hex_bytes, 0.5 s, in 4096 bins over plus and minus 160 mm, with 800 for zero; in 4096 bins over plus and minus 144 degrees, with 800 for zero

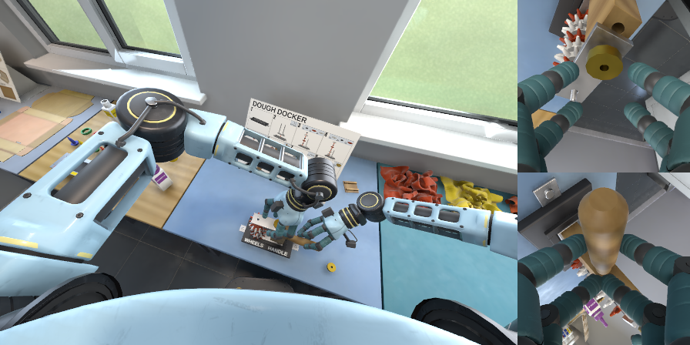R 148 604 157, -79 57 -24, -25 -64 -73, 20, tips 19 -18 130, 19 18 131, -19 4 131, -19 -8 131. L 41 510 173, -35 94 -8, 21 -1 -98, 36, tips 18 26 131, 19 -26 131, -19 -26 131, -19 26 131. Base. Camera 704, 0 83 56, 100 0 0

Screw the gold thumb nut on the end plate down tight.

800800800800800800F468008008008008008008008008008008008008658B57E06C88034D0AE2800800800800800800800800800800800800800800800
